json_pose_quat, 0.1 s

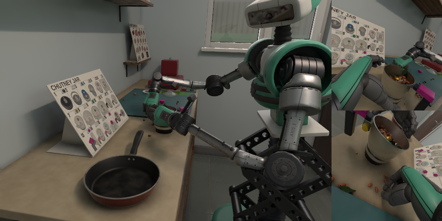R 581 -144 818, 0 0 -100, 3 100 0, 0, tips 15 38 124, 16 56 126, 6 44 74, -10 40 66, -21 39 59. L 488 28 907, 2 -90 -43, -94 14 -32, 96, tips 15 21 118, 21 -115 119, 4 -115 120, -12 -116 117, -27 -110 98. Base. Camera 342 967 1244, 15 -94 -32, -99 -17 3
{"right": {"position": [0.581, -0.144, 0.818], "rotation": [0.000, -0.017, -1.000, -0.001], "gripper": 0.000, "thumb": [0.015, 0.038, 0.124], "index": [0.016, 0.056, 0.126], "middle": [0.006, 0.044, 0.074], "ring": [-0.010, 0.040, 0.066], "little": [-0.021, 0.039, 0.059]}, "left": {"position": [0.488, 0.028, 0.907], "rotation": [0.297, 0.488, -0.692, 0.441], "gripper": 0.096, "thumb": [0.015, 0.021, 0.118], "index": [0.021, -0.115, 0.119], "middle": [0.004, -0.115, 0.120], "ring": [-0.012, -0.116, 0.117], "little": [-0.027, -0.110, 0.098]}, "base": [0.000, 0.000, 0.000]}

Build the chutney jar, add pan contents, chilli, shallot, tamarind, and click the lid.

{"right": {"position": [0.581, -0.145, 0.818], "thumb": [0.015, 0.037, 0.124], "middle": [0.006, 0.044, 0.075]}, "left": {"position": [0.488, 0.028, 0.896], "rotation": [0.335, 0.519, -0.631, 0.470], "thumb": [0.016, 0.022, 0.117], "middle": [0.004, -0.116, 0.120], "little": [-0.028, -0.113, 0.095]}}
